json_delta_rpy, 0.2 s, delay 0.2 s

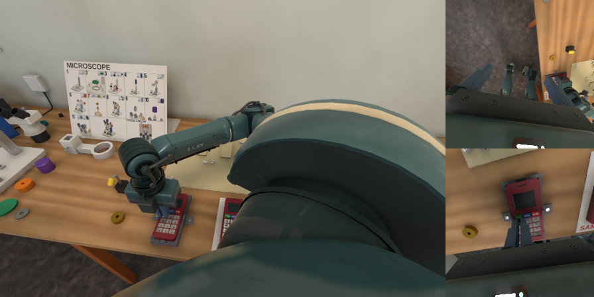R 341 -188 825, 0 0 -100, -89 -45 0, 5. L 471 96 1119, 0 0 -100, 0 -100 0, 110. Base. Head -57 43. Camera 74 -69 1286, 40 -61 -68, -84 -55 0

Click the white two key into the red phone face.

{"right": {"position": {"x": 20.7, "y": -19.0, "z": 1.8}, "rotation": {"roll": 0.4, "pitch": 0.2, "yaw": 21.6}, "grip": 0.17}}
